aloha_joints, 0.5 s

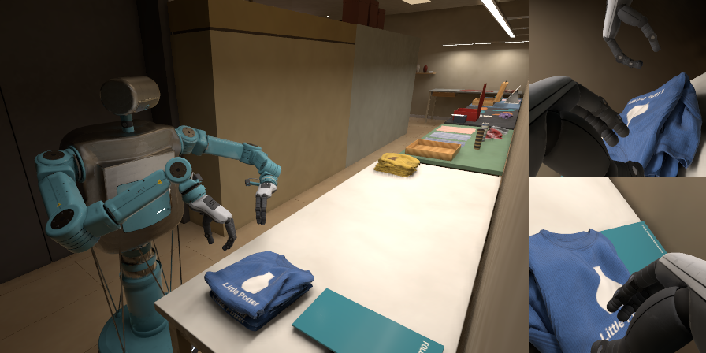R joints 83 17 -59 93 47 -91 44, 587 -39 963, -4 -1 -100, 95 30 -4, 34, tips 15 23 124, 21 71 126, 4 71 126. L joints 60 62 -54 106 106 -31 -36, 554 180 926, 27 -43 -86, -49 71 -51, 30, tips 15 -25 125, 21 -69 126, 4 -70 125. Torso joints 230. Base. Camera 1148 -517 1413, -60 73 -34, 77 63 -1
[1.055, 1.075, -0.949, 1.846, 1.852, -0.549, -0.631, 0.31, 0.015, -0.025, 0.125, 0.021, -0.069, 0.126, 0.004, -0.070, 0.125, 1.451, 0.303, -1.027, 1.631, 0.813, -1.592, 0.766, 0.35, 0.015, 0.023, 0.124, 0.021, 0.071, 0.126, 0.004, 0.071, 0.126, 0.230, 0.000, 0.000, 0.000]

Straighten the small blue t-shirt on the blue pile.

[0.812, 0.806, -0.665, 1.448, 2.347, -0.908, -1.425, 0.31, 0.015, -0.025, 0.125, 0.021, -0.069, 0.126, 0.004, -0.069, 0.126, 1.432, 0.196, -1.078, 1.536, 0.709, -1.537, 0.823, 0.35, 0.015, 0.022, 0.124, 0.021, 0.071, 0.126, 0.004, 0.071, 0.126, 0.230, 0.000, 0.000, 0.000]
